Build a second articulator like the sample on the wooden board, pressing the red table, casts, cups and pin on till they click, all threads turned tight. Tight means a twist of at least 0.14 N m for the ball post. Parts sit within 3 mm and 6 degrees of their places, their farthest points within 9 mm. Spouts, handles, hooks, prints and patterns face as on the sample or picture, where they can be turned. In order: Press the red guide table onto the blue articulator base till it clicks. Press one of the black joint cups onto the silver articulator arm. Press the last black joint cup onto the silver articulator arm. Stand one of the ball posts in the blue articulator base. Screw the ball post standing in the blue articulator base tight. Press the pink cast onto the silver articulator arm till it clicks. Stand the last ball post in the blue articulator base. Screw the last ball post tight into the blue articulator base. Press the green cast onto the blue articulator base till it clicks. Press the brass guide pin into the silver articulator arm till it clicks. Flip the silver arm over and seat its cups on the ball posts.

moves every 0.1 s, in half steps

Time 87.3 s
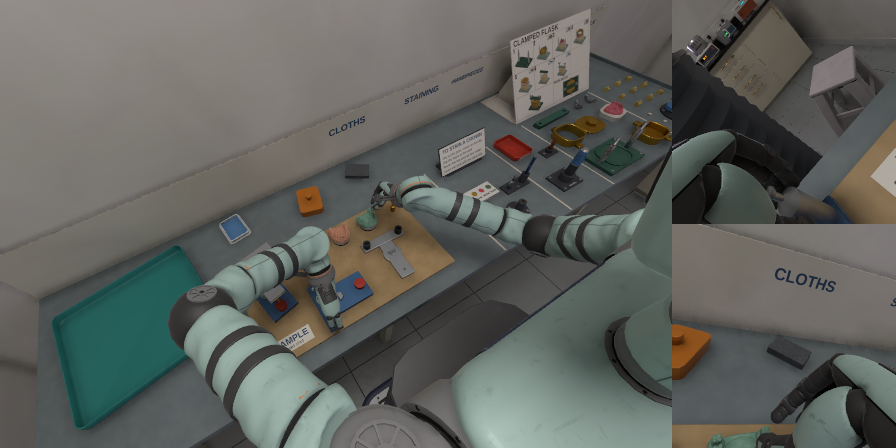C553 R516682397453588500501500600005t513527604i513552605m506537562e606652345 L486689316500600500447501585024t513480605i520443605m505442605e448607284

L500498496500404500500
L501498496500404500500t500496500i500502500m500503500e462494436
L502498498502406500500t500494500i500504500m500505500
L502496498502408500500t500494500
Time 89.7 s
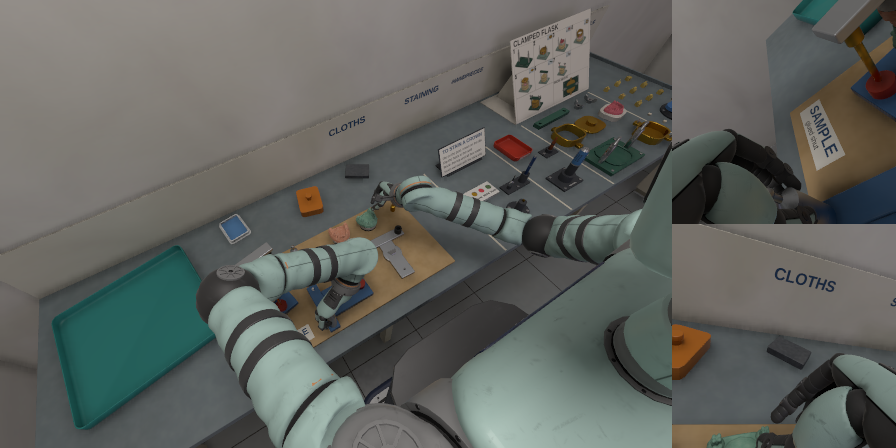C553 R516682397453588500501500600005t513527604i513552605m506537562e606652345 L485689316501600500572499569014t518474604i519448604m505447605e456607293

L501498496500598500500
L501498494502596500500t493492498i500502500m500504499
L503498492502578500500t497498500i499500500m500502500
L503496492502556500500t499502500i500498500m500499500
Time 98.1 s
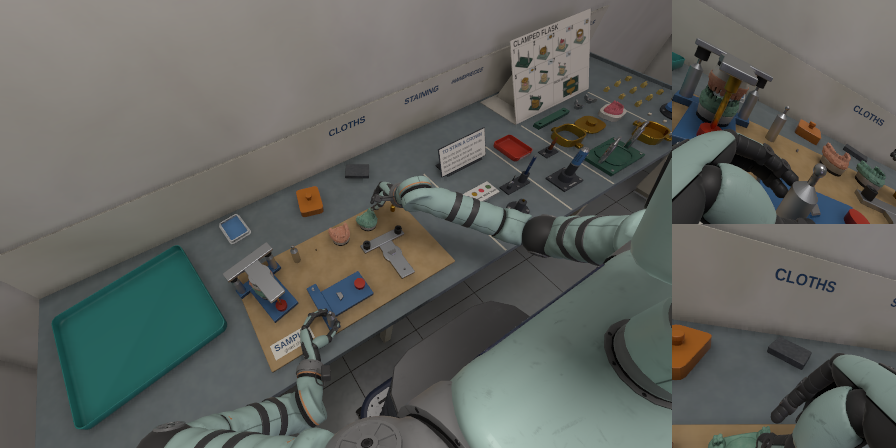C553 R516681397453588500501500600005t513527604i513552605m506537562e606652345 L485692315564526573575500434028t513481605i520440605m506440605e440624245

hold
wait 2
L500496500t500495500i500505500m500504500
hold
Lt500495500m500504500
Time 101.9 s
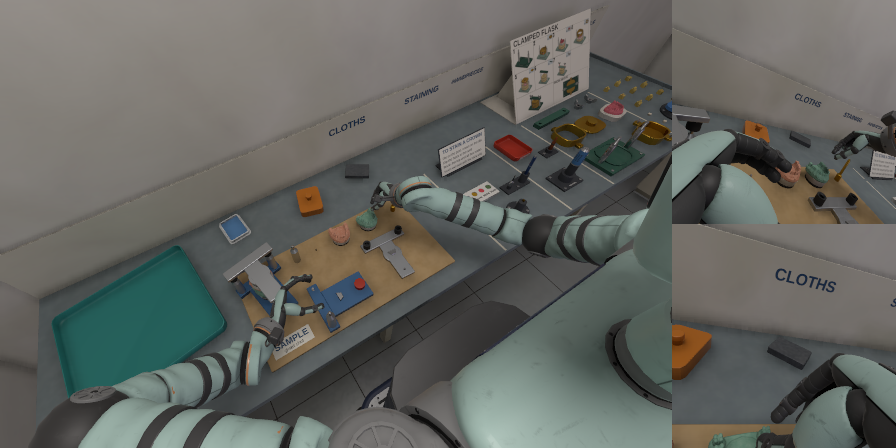C553 R516681397453588500501500600005t513527604i513552605m506537562e606651345 L477667325585533540543498410065t513499605i520422605m506421605e432594251

L515468593492486515500e508480549
L518484599490486517500
L518492601490486517500
L518496601490484517500
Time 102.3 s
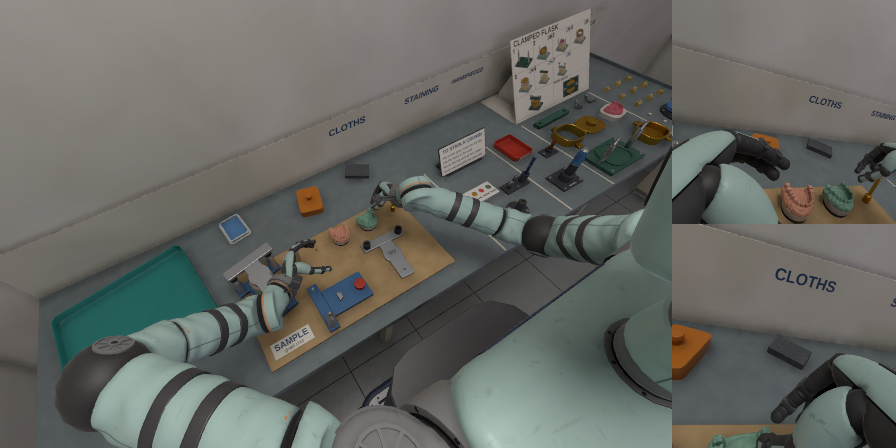C553 R516682397453588500501500600005t513527604i513552605m506537562e606652345 L480664347576546545552497415070t513502604i520420605m505419605e435591263

L516498601490484519500e540482598
L516508601490484519500
L516522597490484517500
L514548579492486515500
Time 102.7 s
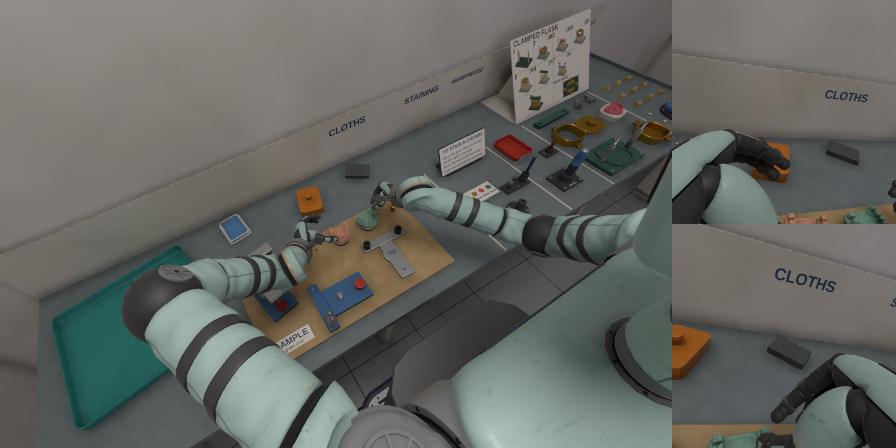C553 R516681397453588500501500600005t513527604i513552605m506537562e606651345 L483667367566557548560498420070t513502604i520420605m505419605e445588284

L509570559496490513500
L505582540497492510500
L503580524499494506500
L501560512499496504500
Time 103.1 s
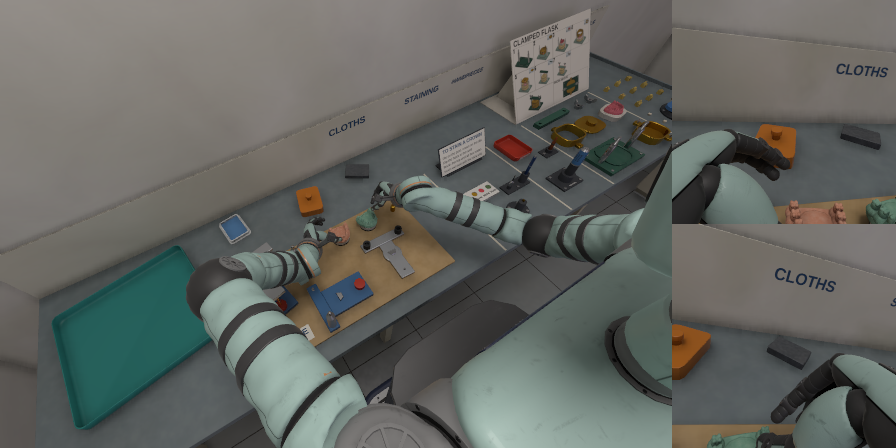C553 R516682397453588500501500600005t513527604i513552605m506537562e606651345 L484686377560563549564499424070t513502604i520420605m505419605e455601294

L501536506
L500516502
hold
hold
hold
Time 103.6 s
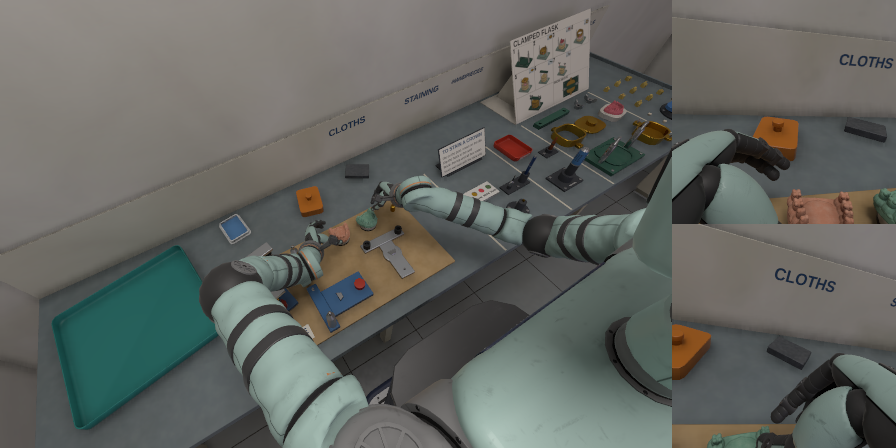C553 R516681397453588500501500600005t513527604i513552605m506537562e606651345 L484689378559564550565499424070t513502604i520420605m505419605e457606295

hold
hold
L500498496
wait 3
L504504501500498500500
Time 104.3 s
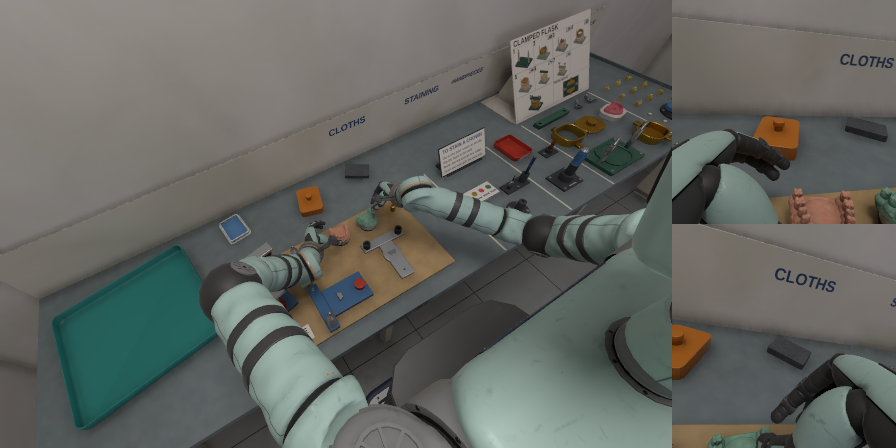C553 R516681397453588500501500600005t513527604i513552605m506537562e606651345 L484689378558564550565499424070t513502604i520420605m505419605e457606295

L511512507
L515522510
L518528512
L518528512
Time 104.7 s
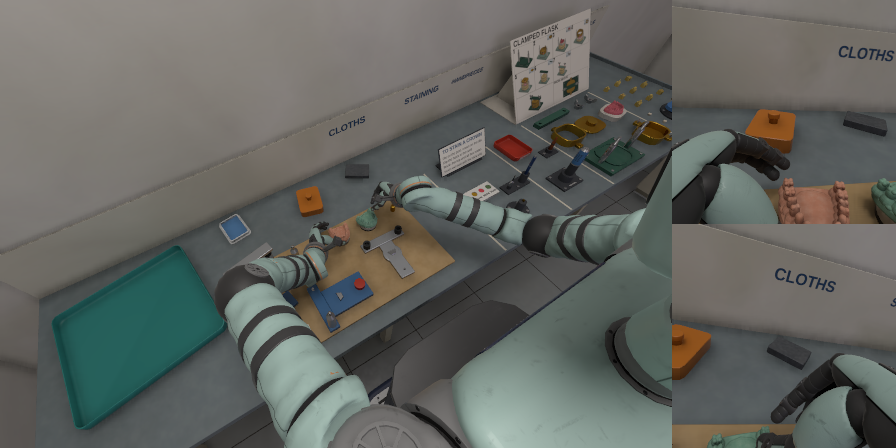C553 R516681397453588500501500600005t513527604i513552605m506537562e606651345 L486695381558564550566499425070t513502604i520420605m505419605e461612296

L518528512t500497500i500503500m500503500
L515522508t500495500i500505500m500505500
L511514505t500495500i500505500
L506508503t500495500i500505500m500505500
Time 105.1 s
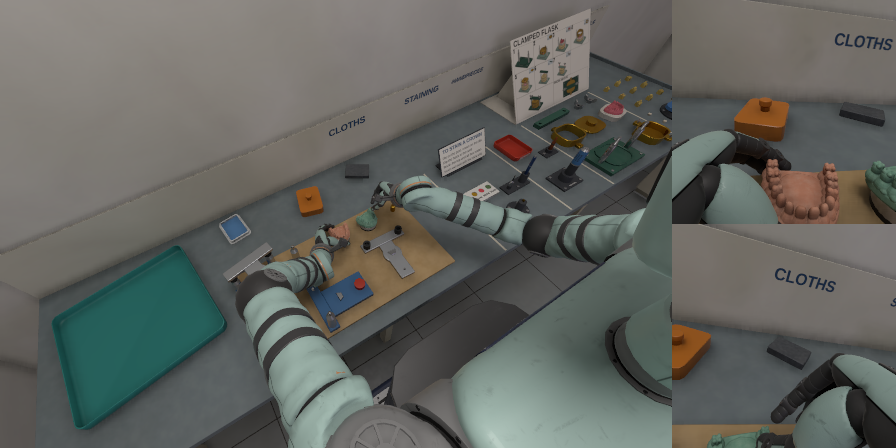C553 R516681397453588500501500600005t513527604i513552605m506537562e606651345 L489700383558564550566499425062t513498605i520424605m505423605e467618297

L504504501t500495500i500505500m500505500
Lt500495500i500505500m500505500
Lt500495500i500505500m500505500
Lt500501500i500501500m500505500
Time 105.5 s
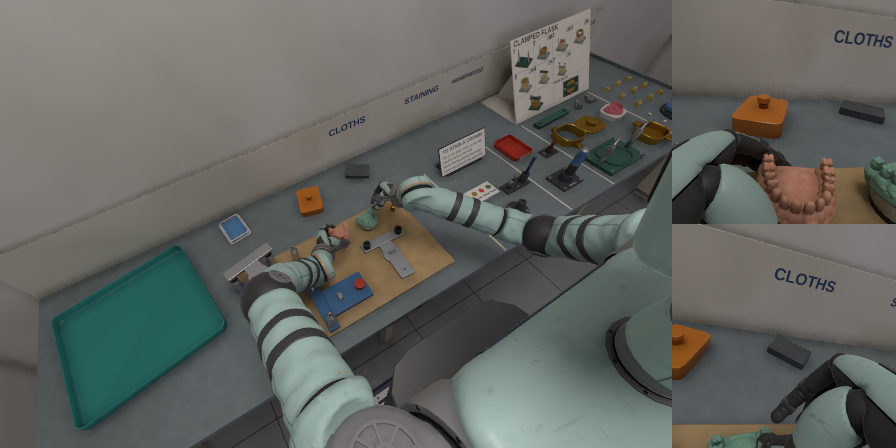C553 R516681397453588500501500600005t513527604i513552605m506537562e606651345 L490701384558564550566499425053t513494604i520428605m505429605e468619298

Lm500505500
Lt500492500i499504500m500502500
Lt501482499i499508500m500505499
Lt501475497i499510499m500507498
Lt501478497m500509498
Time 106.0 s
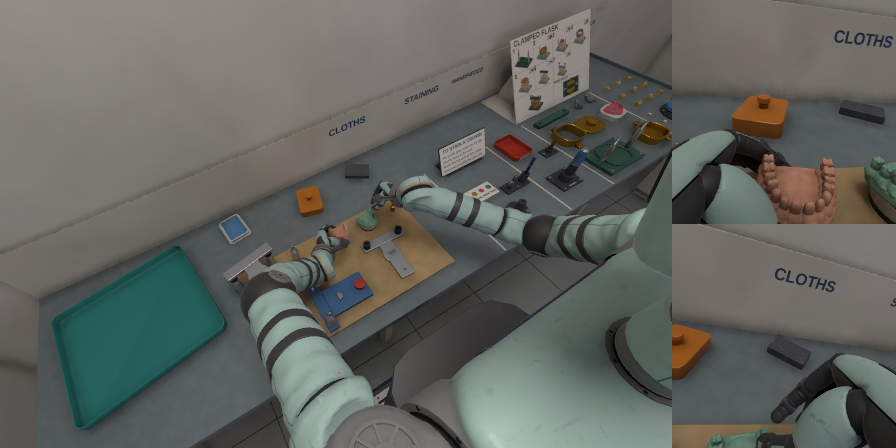C553 R516681397453588500501500600005t513527604i513552605m506537562e606651345 L490701383558564550566499425050t513492605i520429605m505430605e468619298

Lt501478497i499512499m500511498
L502494498
L502486498
L503474496
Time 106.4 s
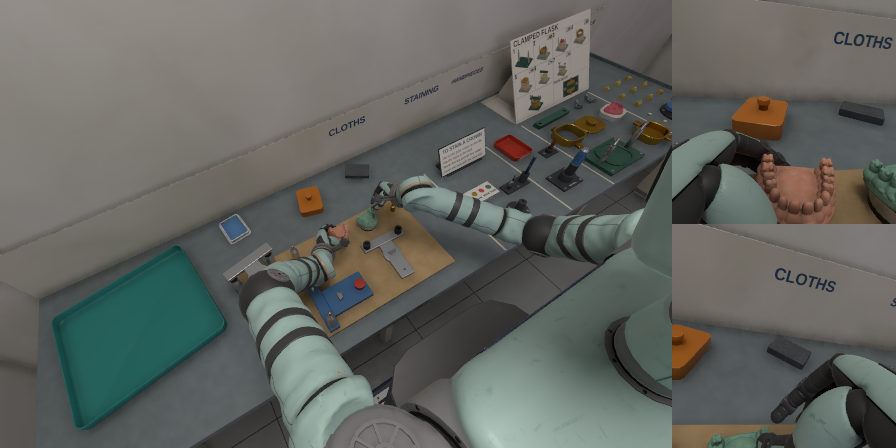C553 R516682397453588500501500600005t513527604i513552605m506537562e606651345 L490700383558564550566499425050t512492605i520429605m505430605e467618298

L513458492
L529448486500498500500
L548446478500496500500
L567452470500494500500
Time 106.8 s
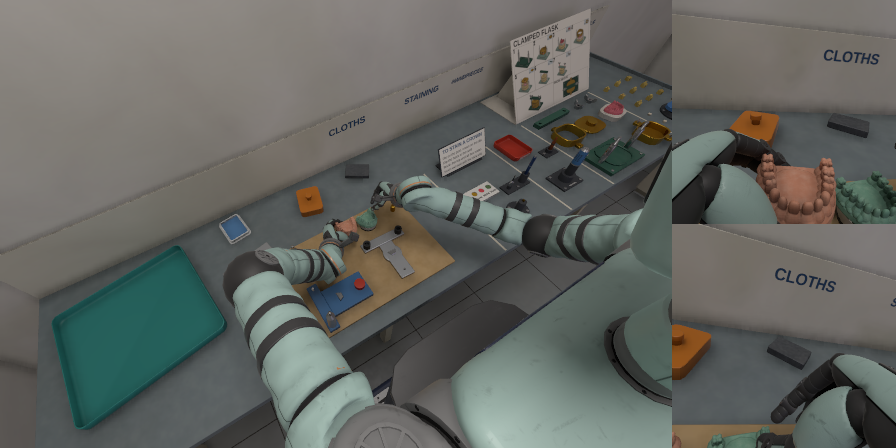C553 R516682397453588500501500600005t513527604i513552605m506537562e606651345 L496691381557564551567500426050t512492605i520429605m505430605e464607300

L580470464500494500500
L586490461500494500500
L588500461500494500500
L584506461500492500500
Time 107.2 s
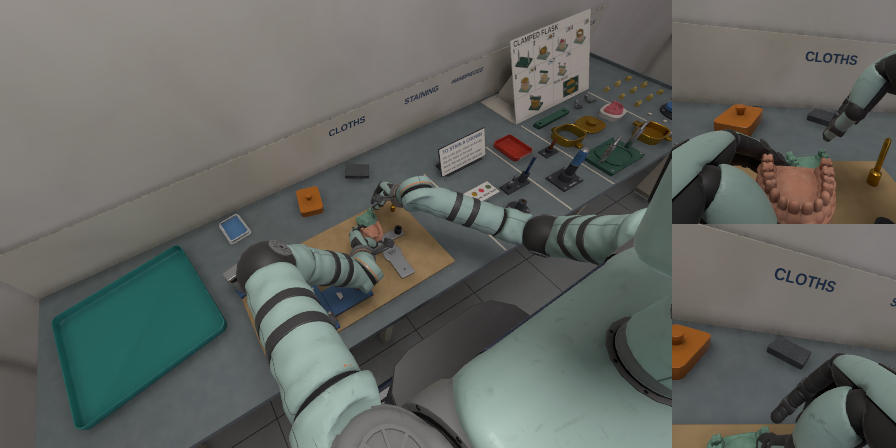C553 R516681397453588500501500600005t513527604i513552605m506537562e606651345 L516688372553564555572500430050t512492605i520429605m505430605e469606304

L573518467500494500500
L557526473502496500500
L538524481
L523514487500498498500
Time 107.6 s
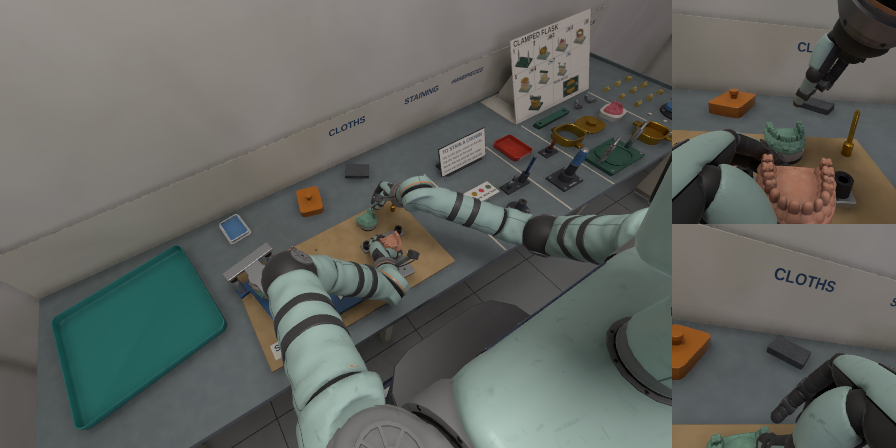C553 R516681397453588500501500600005t513527604i513552605m506537562e606651345 L528693368552564557574500433050t512492605i520429605m505430605e476615305

L509504493
hold
L500498498
hold
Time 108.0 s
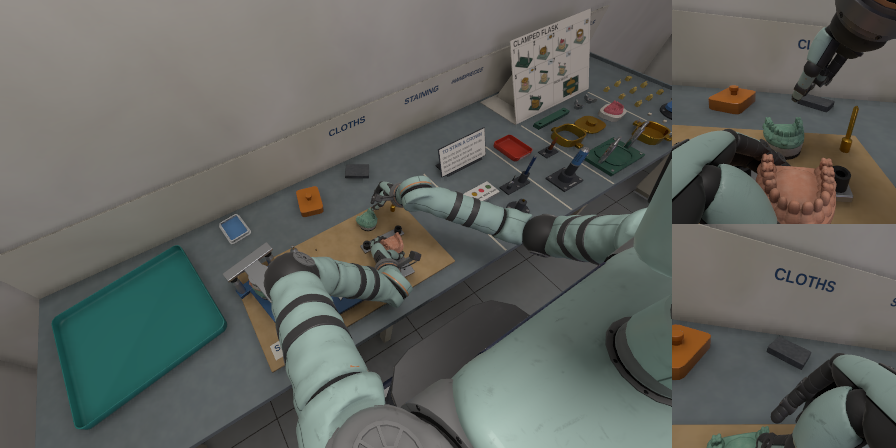C553 R516681397453588500501500600005t513527604i513552605m506537562e606651345 L528694367552564557574499433050t512492605i520429605m505430605e477616304

Lt503479497
L500502498498500500500
L500508500496500499500
L500510500
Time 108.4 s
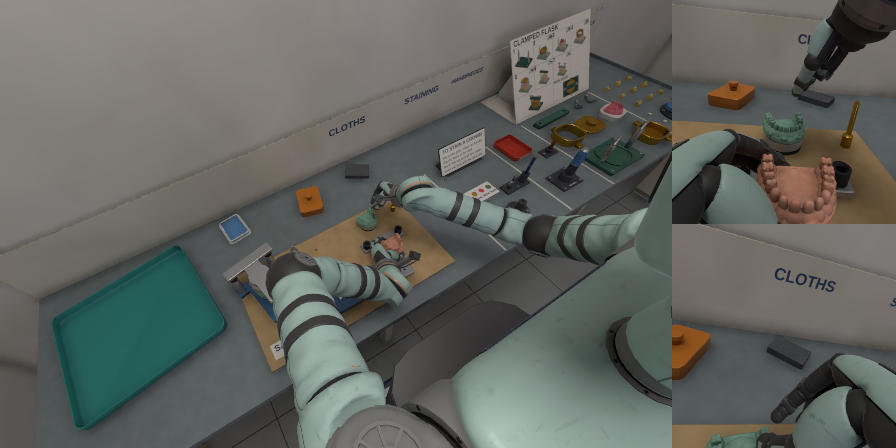C553 R516681397453588500501500600005t513527604i513552605m506537562e606651345 L528696368552565556574498433050t513492605i520429605m505430605e477616305

L500510500498500498500
L500508498
L500506496
hold
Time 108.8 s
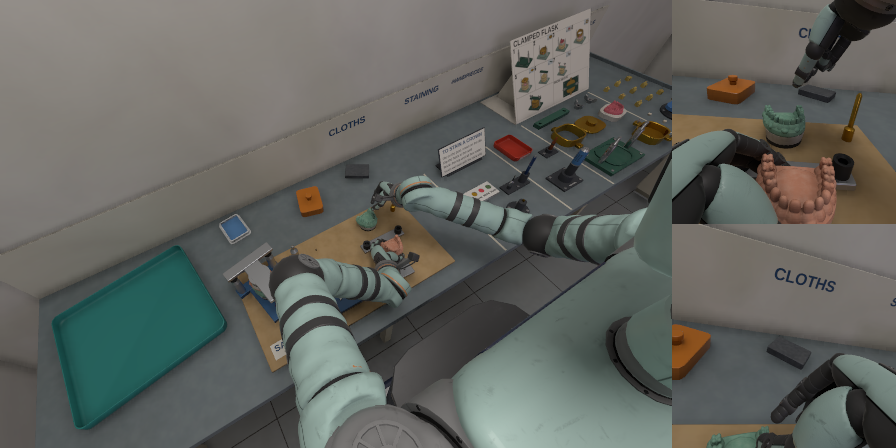C553 R516682397453588500501500600005t513527604i513552605m506537562e606651345 L528698368553565555574497433050t513492605i520429605m505430605e478618304

L500500498
L500498498
hold
Lt501473495i499515498m500513497
L500500498t503457486i498523496m499521494
L500504498t505448478i498529493m499526491
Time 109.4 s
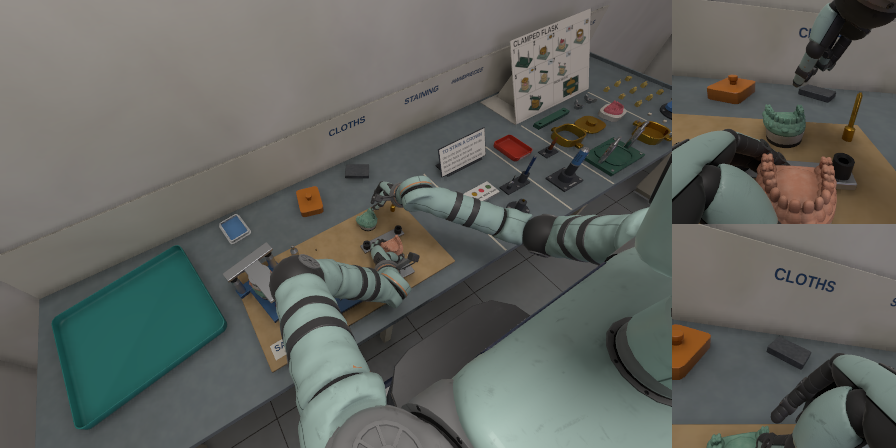C553 R516681397453588500501500600005t513527604i513552605m506537562e606651345 L528699368553565555574497433049t514492604i520430605m505431605e479618304

L500506498
L500510498t505448476i497531492m500528490
L500514498
L500516498
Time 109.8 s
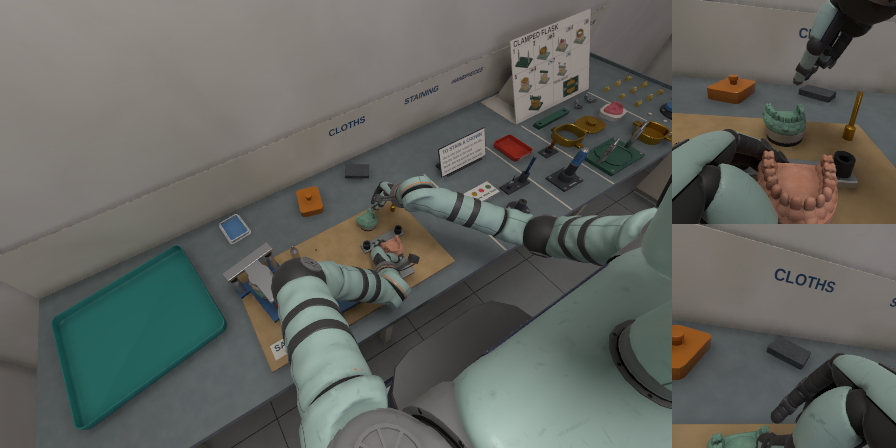C553 R516681397453588500501500600005t513527604i513552605m506537562e606651345 L528699368552565556574498433048t515491605i521430605m507431605e479619304

L502518500
L502520500
L504524500
L504526500496500499500
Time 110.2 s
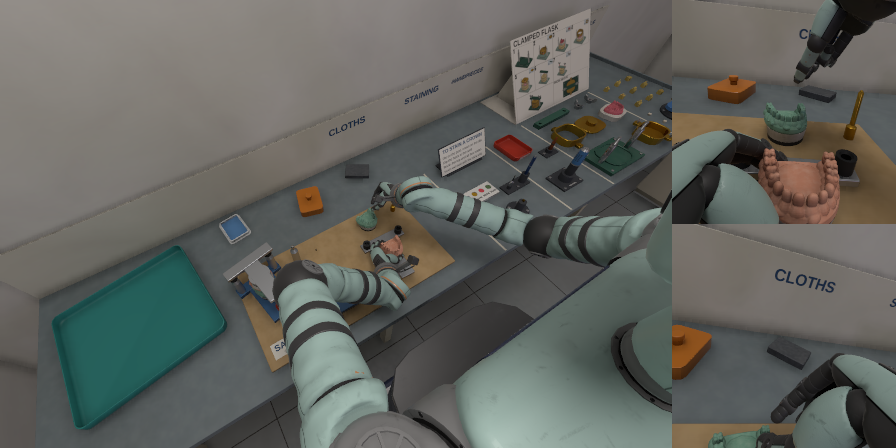C553 R516681397453588501501500600005t513527604i513552605m506537562e606651345 L528700368552564556574499433047t518491604i522431605m510432604e479620304

hold
L504524500t501447476i496529493m495526493
hold
hold
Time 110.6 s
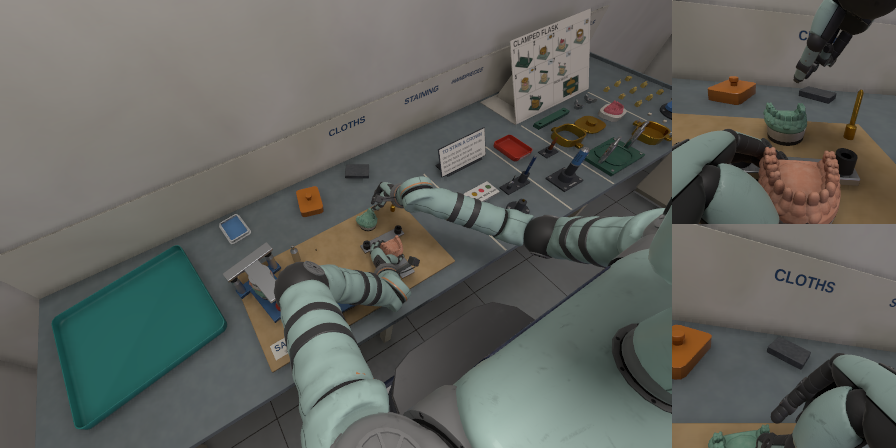C553 R516681396453588501501500600005t513527604i513552605m506537562e606651345 L528700368551564557574500433047t518491604i522431605m510432603e480621304

L502512500
L502502500t500457486i496522496m495520496
L502498500t500484498i499508499m498507499
L502494500t501500500i501500500m501500500
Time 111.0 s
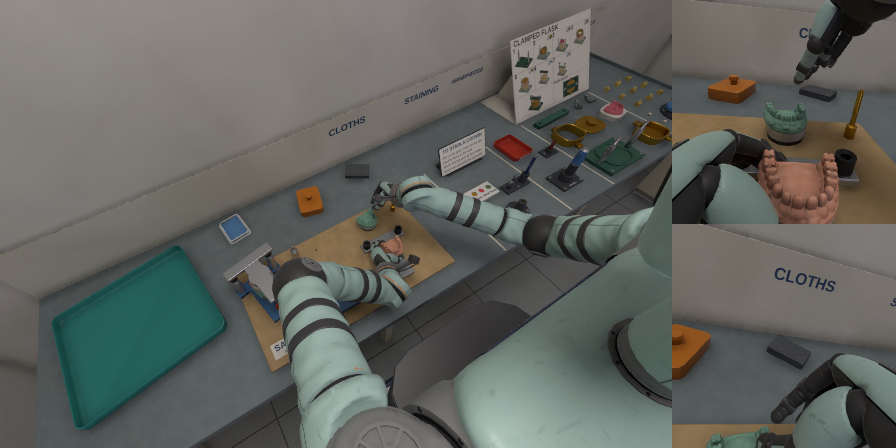C553 R516682397453588500501500600005t513527604i513552605m506537562e606651345 L528700368552565556574498433049t516493605i521430605m509431604e479619304

L502494500t502501500i501499500m502499500
L502492498t502501500i500498500m502499500
Lt502501500i500497500m501498500
L501492496t501504499i500494500m500495500
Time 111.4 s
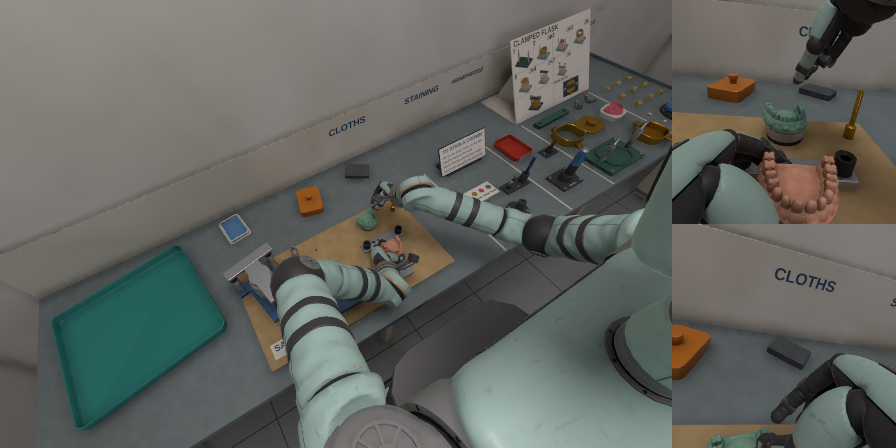C553 R516681397453588500501500600005t513527604i513552605m506537562e606651345 L528699368552565555574497433055t517496604i522428605m511428604e479619304

L497484492t499509499i499488500m499488501
L488474487t497509500i498489500m497483501
L479460480t496505500i498494500m496490501
L475450477500498500500t496493500i498504500m495505500
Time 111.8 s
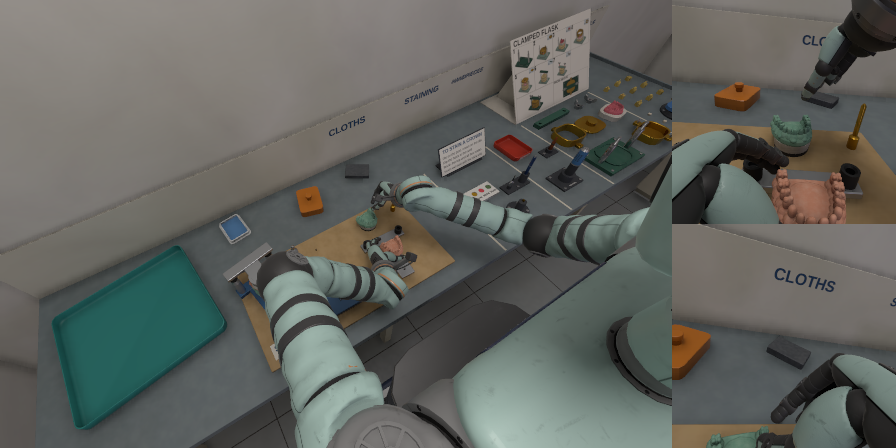C553 R516681397453588500501500600005t513527604i513552605m506537562e606651345 L525693365552565555574497433076t514504604i521417605m508414605e474614304

L465454478500492500500t498486500i499512500m497512500
L453464482498484500500t499486500i500512500m499512500
L442476485496474502500t500487500i500511500m500512500
L433486492496466502500t500489500i500512500m500512500
